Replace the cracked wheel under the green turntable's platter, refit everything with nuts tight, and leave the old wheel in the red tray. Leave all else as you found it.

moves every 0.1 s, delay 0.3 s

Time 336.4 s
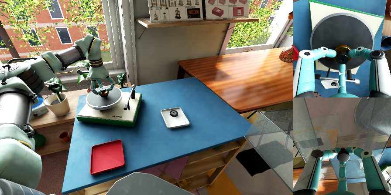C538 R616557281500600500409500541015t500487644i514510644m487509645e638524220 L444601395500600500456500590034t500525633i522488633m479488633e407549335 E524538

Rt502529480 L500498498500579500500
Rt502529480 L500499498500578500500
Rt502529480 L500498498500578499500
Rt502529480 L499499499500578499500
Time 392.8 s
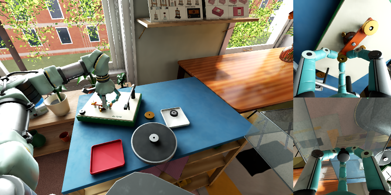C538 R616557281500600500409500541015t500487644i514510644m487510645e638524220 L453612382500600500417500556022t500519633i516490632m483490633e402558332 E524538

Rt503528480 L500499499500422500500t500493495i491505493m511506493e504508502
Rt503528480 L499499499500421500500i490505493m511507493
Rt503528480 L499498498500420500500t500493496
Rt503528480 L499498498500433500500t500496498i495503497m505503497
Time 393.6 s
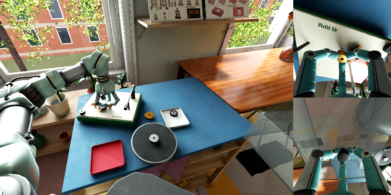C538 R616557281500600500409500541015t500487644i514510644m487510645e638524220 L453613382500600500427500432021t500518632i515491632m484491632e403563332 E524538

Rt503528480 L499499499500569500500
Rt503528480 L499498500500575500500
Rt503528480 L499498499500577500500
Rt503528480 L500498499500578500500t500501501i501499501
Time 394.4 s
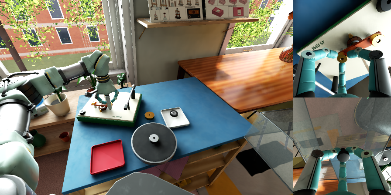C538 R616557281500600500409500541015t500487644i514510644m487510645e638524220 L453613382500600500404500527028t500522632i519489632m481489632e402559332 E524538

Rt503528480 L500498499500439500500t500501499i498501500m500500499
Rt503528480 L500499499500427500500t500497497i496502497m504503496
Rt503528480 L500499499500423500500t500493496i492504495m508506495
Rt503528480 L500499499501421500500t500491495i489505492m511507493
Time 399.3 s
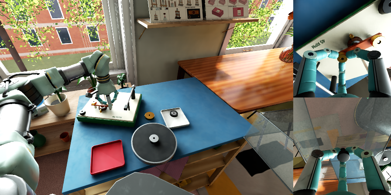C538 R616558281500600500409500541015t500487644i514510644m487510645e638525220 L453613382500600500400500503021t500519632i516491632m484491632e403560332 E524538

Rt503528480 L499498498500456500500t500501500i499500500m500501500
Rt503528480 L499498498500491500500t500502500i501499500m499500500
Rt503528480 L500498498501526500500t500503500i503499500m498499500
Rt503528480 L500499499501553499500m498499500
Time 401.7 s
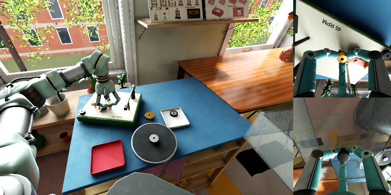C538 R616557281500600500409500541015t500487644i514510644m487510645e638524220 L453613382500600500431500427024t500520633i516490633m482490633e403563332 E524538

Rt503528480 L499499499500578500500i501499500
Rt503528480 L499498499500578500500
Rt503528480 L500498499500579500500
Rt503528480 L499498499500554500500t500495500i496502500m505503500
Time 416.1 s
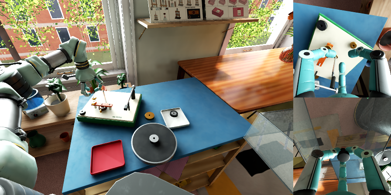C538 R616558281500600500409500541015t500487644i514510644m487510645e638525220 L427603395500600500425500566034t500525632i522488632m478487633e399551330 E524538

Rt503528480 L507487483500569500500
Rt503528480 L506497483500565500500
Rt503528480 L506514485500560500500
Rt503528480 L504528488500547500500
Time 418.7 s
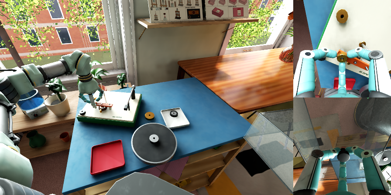C538 R616558281500600500409500541015t500487644i514510644m487510645e638525220 L431614385500600500561500579028t500521632i519489632m481489633e393552325 E524538

Rt503528480 Lt500498498i495503497m505503496
Rt503528480 Lt500492494i486508490m514508489
Rt503528480 Lt500487490i479512483m521512483
Rt503528480 Lt500486490i479512482m522513482
Rt503528480 Li479512483
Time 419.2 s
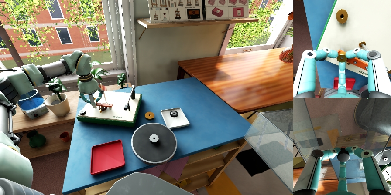C538 R616558281500600500409500541015t500487644i514510644m487510645e638525220 L431614385500600500561500579022t500518633i517490633m484490633e393552325 E524538

Rt503528480
Rt503528480 L500498499500488500500
Rt503528480 L500498499500466500500
Rt503528480 L500498499500444500500
Rt503528480 L500498499500430500500
Rt503528480 L499498499500424500500
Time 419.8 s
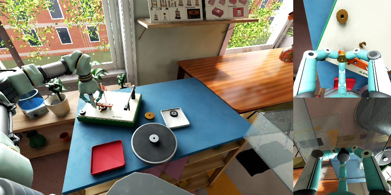C538 R616558281500600500409500541015t500487644i514510644m487510645e638525220 L431614385500600500560500580020t500518632i516491632m485491632e393553325 E524538

Rt503528480 L500498499500422500500
Rt503528480 L500498499500421500500
Rt503528480 L500498499500420500500
Rt503528480 L500498499499433500500t500493495i488506492m512507492
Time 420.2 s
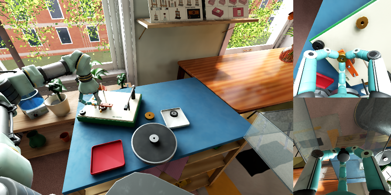C538 R616558281500600500409500541015t500487644i514510644m487510645e638525220 L431614385501600500492500600020t500518632i516491632m485491632e393555325 E524538

Rt503528480 L500498499499456500500t500499500i499500500m501500500
Rt503528480 L500498499500490500500t500502500i501499500m499499500
Rt503528480m546477447e499500502 L499498499500526500500t500503500i502499500m497499500e503494502
Rt503528480 L499499499500553500500t500503499i502499499m497499499
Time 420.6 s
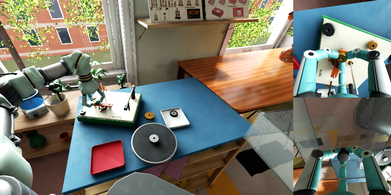C538 R616558281500600500409500541015t500487644i514510644m487510645e638525220 L431614385500600500429500570020t500518632i516491632m485491632e393556325 E524538

Rt503528480 L499499499500569500500t500502500m498499500
Rt503528480 L500499499500575500500i501499500m498499500
Rt503528480 L500499499500578500500
Rt503528480 L500499499500578500500
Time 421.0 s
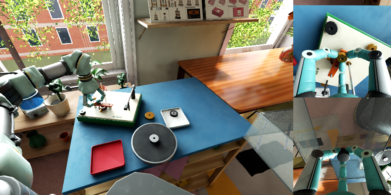C538 R616557281500600500409500541015t500487644i514510644m487510645e638524220 L431613385500600500433500575026t500521632i518490632m483490632e393555325 E524538

Rt503528480 L500498499501579500500t500501500
Rt503528480 L499498499501554500500t500495500i496502500m504502500
Rt503528480 L499498498501511500500
Rt503528480 L499498498500467500500i496502500m504503500
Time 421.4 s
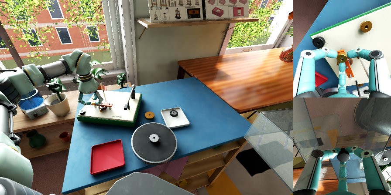C538 R616557281500600500409500541015t500487644i514510644m487510645e638524220 L432613385500600500506500600028t500522632i519489632m481489632e394553325 E524538

Rt503528480 L500499499500439500500t500501500i499500500m501501499
Rt503528480 L500499499500427500500t500495497i492504495m509505494
Rt503528480 L500499499500423500500t500488492i484509487m517510487
Rt503528480 L499499499500421500500t500484489i479512482m521513482
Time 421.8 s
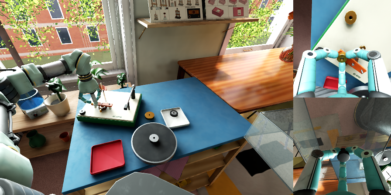C538 R616557281500600500409500541015t500487644i514510644m487510645e638524220 L431613385500600500537500593023t500518633i517491633m483490633e393552325 E524538

Rt503528480 L499498499500420500500m520512483
Rt503528480 L499498499500433500500t500492495i489506492m511507492
Rt503528480 L500498499500456500500t500501500i500501500m501500500
Rt503528480 L500498499500490500500t500502500i501499500m499499500
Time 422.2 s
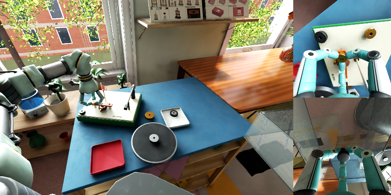C538 R616557281500600500409500541015t500487644i514510644m487510645e638524220 L431613385500600500462500592020t500518632i516491632m484491632e393554325 E524538

Rt503528480e499498502 L500498499500526500500t500503500i502498500m498499500e502495502
Rt503528480 L499499499500553500500t500502500i502499500m498499500
Rt503528480 L499499499500569500500
Rt503528480 L499498499500576500500i501500500
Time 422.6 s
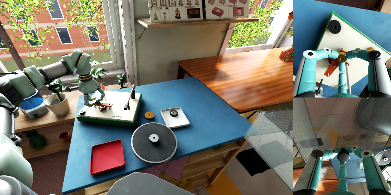C538 R616557281500600500409500541015t500487644i514510644m487510645e638524220 L431613385500600500419500558023t500519632i517491632m484490632e393556325 E524538

Rt503528480 L500498499500578500500t500501500m499500500
Rt503528480 L500498498500578500500
Rt503528480 L500498499500579500500i500499500m499500500
Rt503528480 L500499499500554500500t500495501i496502500m504503500
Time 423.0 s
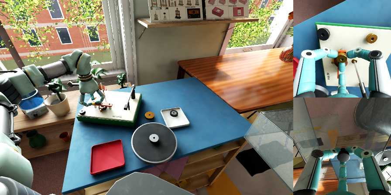C538 R616557281500600500409500541015t500487644i514510644m487510645e638524220 L431613385500600500466500594027t500521632i519490632m482489632e393554325 E524538

Rt503528480 L499499499500511500500
Rt503528480 L500499499500467499500i496502500m504502500
Rt503528480 L499499498500439499500t500500499i499500499m501501499
Rt503528480 L499499498500427500500t500494496i491505494m509506494
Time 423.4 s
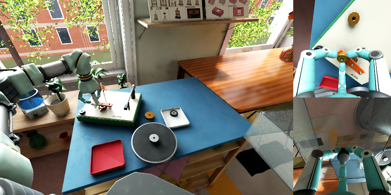C538 R616557281500600500409500541015t500487644i514510644m487510645e638524220 L431613385500600500543500591026t500520632i518490632m482490633e393552325 E524538

Rt503528480 L499499498500423500500t500488492i484509488m516510487
Rt503528480 L500498499500421500500t500484489i479511483m522512482e503504502
Rt503528480 L500498499500420500500
Rt503528480 L500498499500432500500
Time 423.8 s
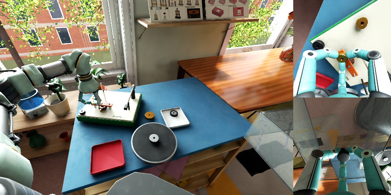C538 R616557281500600500409500541015t500487644i514510644m487510645e638524220 L431613385500600500501500600021t500518632i516491632m484491633e393553325 E524538

Rt503528480 L500498499500455500500
Rt503528480
Rt503528480 Lt500486490i481510485m520511484
Rt503528480 Lt500490493i485508489m515509488
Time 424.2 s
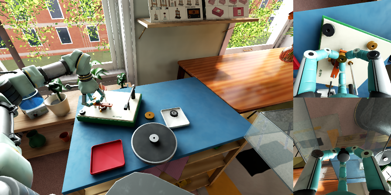C538 R616557281500600500409500541015t500487644i514510644m487510645e638524220 L431613385500600500424500565020t500517632i516492632m484491632e393555325 E524538

Rt503528480
Rt503528480
Rt503528480 Lt500494497i492504495m508505495
Rt503528480 L500498499500501500500t500499500i499500500m501500500
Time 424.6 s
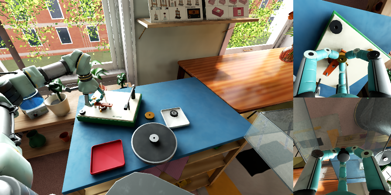C538 R616557281500600500409500541015t500487644i514510644m487510645e638524220 L431613385500600500416500555020t500518632i516492632m484491632e393555325 E524538

Rt503528480 L500498499500514500500t500502500i501499500m499499500
Rt503528480 L500498499500535500500t500503500i502499500m497499500
Rt503528480 L500499499501556500500t500503499i502499499m497499499
Rt503528480 L500499499501569500500m498499500
Rt503528480 L500499498500575500500t500501500i501500500m499499500
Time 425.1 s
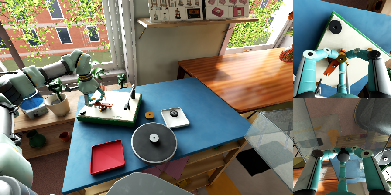C538 R616557281500600500409500541015t500487644i514510644m487510645e638524220 L431613385500600500423500564024t500520632i517490632m482490633e394555325 E524538

Rt503528480 L500499498500578500500i501500500
Rt503528480 L500498499500579500500
Rt503528480 L499498499500579500500t500501500
Rt503528480 L500498499500554500500t500495501i496501501m504502501
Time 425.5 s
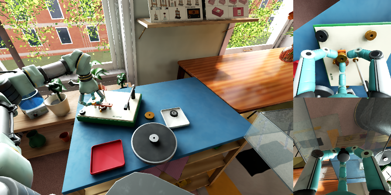C538 R616557281500600500409500541015t500487644i514510644m487510645e638524220 L431613385500600500475500597028t500522632i519490632m481489632e393554325 E524538

Rt503528480 L499499499500510500500m504502501
Rt503528480 L500499499500467500500i496502500m505502500e502500501
Rt503528480 L499499498500439500500t500500499i499500499m501501499
Rt503528480 L499499498500427500500t500498497i495502497m505503496
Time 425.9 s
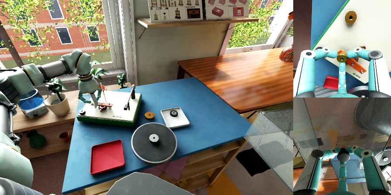C538 R616557281500600500409500541015t500487644i514510644m487510645e638524220 L431613385500600500546500589025t500520633i518490632m482490633e393553325 E524538

Rt503528480 L499499498500423500500t500494495i491504494m509506493
Rt503528480 L500498499500421500500t500492495i489505493m511507492
Rt503528480 L500498499500421500500
Rt503528480 L500498499500433500500t500497498i495502497m505503497
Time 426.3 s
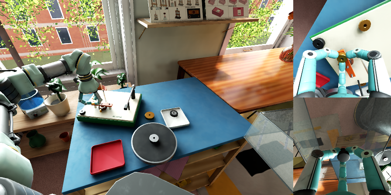C538 R616557281500600500409500541015t500487644i514510644m487510645e638524220 L431613385500600500491500600021t500519632i516491632m484491633e393553325 E524538

Rt503528480 L500498499501456500500t500501500i500500501m500500501
Rt503528480 L500498499501490500500t500502500i501499500m499499500
Rt503528480 L500498499500526500500t500503500i502498500m497499500
Rt503528480 L500498499500553500500m498499499
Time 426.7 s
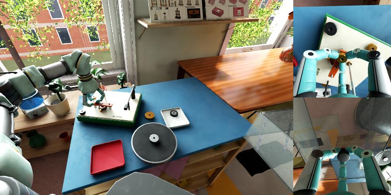C538 R616557281500600500409500541015t500487644i514510644m487510645e638524220 L431613385500600500421500561021t500519632i517491632m484491633e393555325 E524538

Rt503528480 L500498499500569500500
Rt503528480 L500498499500575500500m499499500
Rt503528480 L500499499500578500500t500501500i501499500
Rt503528480 L500499499500579500500
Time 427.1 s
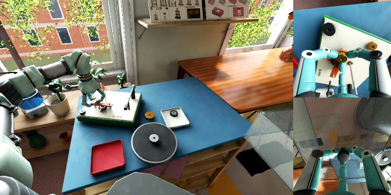C538 R616557281500600500409500541015t500487644i514510644m487510645e638524220 L431613385500600500448500586027t500521632i518490632m482490632e393555325 E524538

Rt503528480 L500499499500579500500
Rt503528480 L499498499500554500500t500495501i496502501m504502501
Rt503528480 L499498499501510500500e502497502
Rt503528480 L499498499501467500500i496502500m504503500
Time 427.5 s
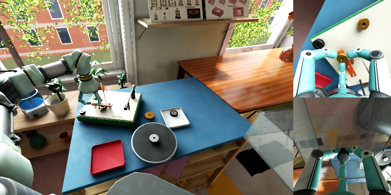C538 R616557281500600500409500541015t500487644i514510644m487510645e638524220 L432613385500600500527500596028t500522632i519489632m481489632e394553325 E524538

Rt503528480 L500499499501439500500t500501500i499501499m501501499
Rt503528480 L500499499500427500500t500498497i495503496m505504496
Rt503528480 L500499499500423500500t500494496i491505494m509506494
Rt503528480 L500499499500421500500t500492495i489506492m511507492
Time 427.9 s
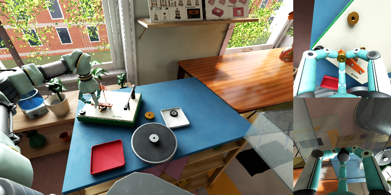C538 R616557281500600500409500541015t500487644i514510644m487510645e638524220 L431613385500600500529500596023t500518633i517490633m483490634e393553325 E524538

Rt503528480 L500498499500421500500t500493496i489506493
Rt503528480 L500498499500433500500t500497498i495503497m505503497
Rt503528480 L500498499500456500500t500501500i500500501m500500501
Rt503528480 L500498499500490500500t500502500i502499500m498499500
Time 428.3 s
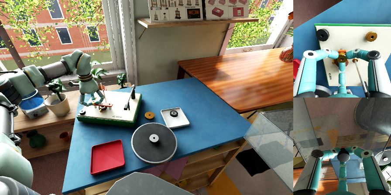C538 R616557281500600500409500541015t500487644i514510644m487510645e638524220 L431613385500600500452500588020t500518632i516491632m485491632e393554325 E524538

Rt503528480 L499498499500526500500t500503500i502498500m497499500
Rt503528480 L499499499500553500500
Rt503528480 L499499499500569500500i501499500
Rt503528480 L499499499500575500500m498499500
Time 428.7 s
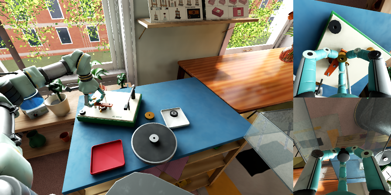C538 R616557281500600500409500541015t500487644i514510644m487510645e638524220 L432613385500600500420500560024t500520632i518490633m483490633e394556325 E524538

Rt503528480e499499503 L500498499500578500500t500501500e502491501
Rt503528480 L500498499500578500500
Rt503528480 L500498499500579500500t500501501
Rt503528480 L500498498500554500500t500495501i496503500m504503500
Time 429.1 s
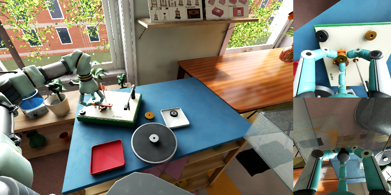C538 R616557281500600500409500541015t500487644i514510644m487510645e638524220 L431613385500600500476500597028t500521632i519489633m481489633e393555325 E524538

Rt503528480 L500498498500510500500
Rt503528480 L500499498500467499500t500495500i496503500m505503500
Rt503528480 L499499499500439499500t500500499i499500499m501501499
Rt503528480 L499499499500427500500t500498497i494502496m505503496
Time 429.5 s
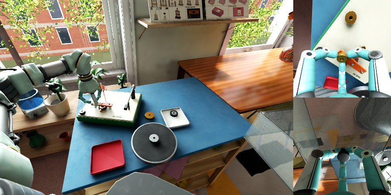C538 R616557281500600500409500541015t500487644i514510644m487510645e638524220 L431613385500600500546500589023t500519633i517490633m482490633e393552325 E524538

Rt503528480 L499499499500423500500t500494496i490504494m509505494
Rt503528480 L500498499500421500500t500492496i489506493m511506493
Rt503528480 L500498499500421500500t500493496
Rt503528480 L500498499500433500500
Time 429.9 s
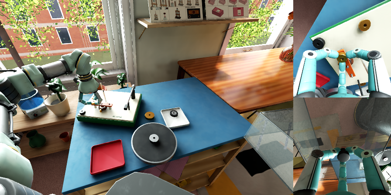C538 R616557281500600500409500541015t500487644i514510644m487510645e638524220 L431613385500600500491500600021t500518632i516491632m483491632e393553325 E524538

Rt503528480 L500498499500455500500
Rt503528480 L500498498500476500500
Rt503528480
Rt503528480
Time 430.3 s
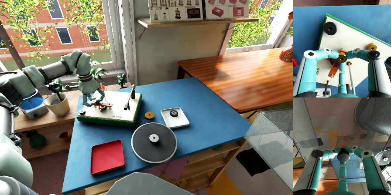C538 R616557281500600500409500541015t500487644i514510644m487510645e638524220 L431613385500600500421500561020t500518632i516491632m484491632e393555325 E524538

Rt503528480
Rt503528480
Rt503528480
Rt503528480 Lt500497498i495503497m505503497
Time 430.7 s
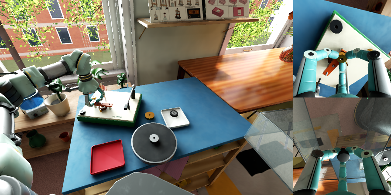C538 R616557281500600500409500541015t500487644i514510644m487510645e638524220 L431613385500600500416500554020t500518632i516491632m484491632e393556325 E524538

Rt503528480 L500498499500502500500t500499500i499500500m501500500
Rt503528480 L500498499500514500500t500501500i501499500m499499500
Rt503528480 L500498499500536500500t500503500i502498500m498498500
Rt503528480 L500499499501556500500i502499499m498498499
Rt503528480 L499499499501570500500t500502500
Rt503528480e499499504 L499498499501575500500e502491501
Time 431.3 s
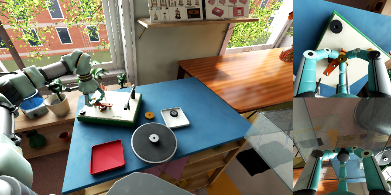C538 R616557281500600500409500541015t500487644i514510644m487510645e638524220 L431613385500600500417500556022t500519633i517491633m483491633e393556325 E524538

Rt503528480 L499498499500578500500i501500500m499500500
Rt503528480 L500498499500578500500t500501500i501499501
Rt503528480 L500498499500579500500m499500501
Rt503528480 L500499499500554500500t500495501i496502501m504502501
